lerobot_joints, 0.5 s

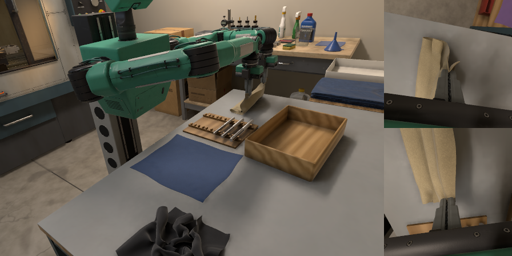R joints 101 -18 -95 70 -78 86 3, 484 260 100, 1 -1 -100, 99 -11 1, 2. L joints 89 75 -80 111 92 -97 -60, 506 435 106, 1 0 -100, 99 -11 1, 2. Torso joints 504. Base. Camera 799 -794 514, -45 76 -48, 87 48 -6
{"right_j1.pos": 100.8, "right_j2.pos": -17.8, "right_j3.pos": -94.9, "right_j4.pos": 70.0, "right_j5.pos": -78.2, "right_j6.pos": 86.1, "right_j7.pos": 3.2, "right_grip.pos": 1, "left_j1.pos": 88.6, "left_j2.pos": 75.2, "left_j3.pos": -80.2, "left_j4.pos": 111.0, "left_j5.pos": 92.1, "left_j6.pos": -97.2, "left_j7.pos": -60.2, "left_grip.pos": 2, "t1.pos": 504.2, "forward.pos": 0.0, "left.pos": 0.0, "turn_left.pos": 0.0}

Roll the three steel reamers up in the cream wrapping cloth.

{"right_j1.pos": 101.7, "right_j2.pos": -18.5, "right_j3.pos": -94.1, "right_j4.pos": 76.6, "right_j5.pos": -77.9, "right_j6.pos": 85.3, "right_j7.pos": 10.6, "right_grip.pos": 1, "left_j1.pos": 87.6, "left_j2.pos": 82.6, "left_j3.pos": -78.9, "left_j4.pos": 119.6, "left_j5.pos": 93.7, "left_j6.pos": -97.1, "left_j7.pos": -59.0, "left_grip.pos": 0, "t1.pos": 504.1, "forward.pos": 0.0, "left.pos": 0.0, "turn_left.pos": 0.0}
